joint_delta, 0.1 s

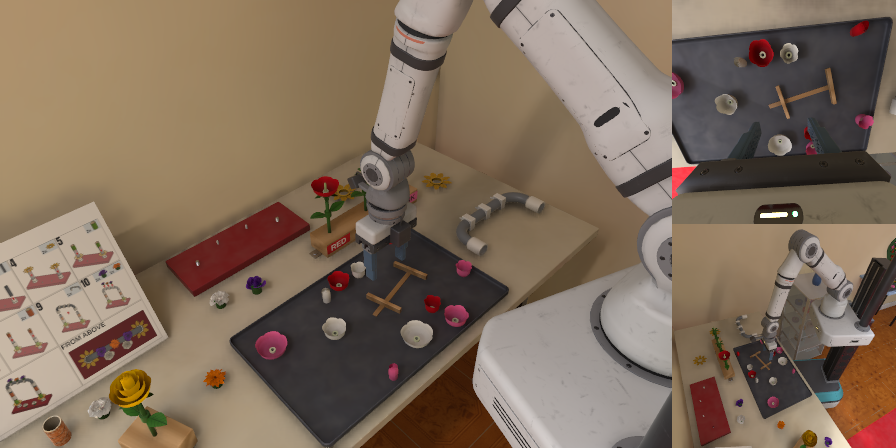R joints -25 46 120 -1 14 5, 466 185 846, 1 0 -100, 34 -94 0, 67. Torso joints 596. Base. Camera -202 500 1553, 73 -24 -63, -36 -93 -6

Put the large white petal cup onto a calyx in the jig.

R481512570492419527500 B500500500
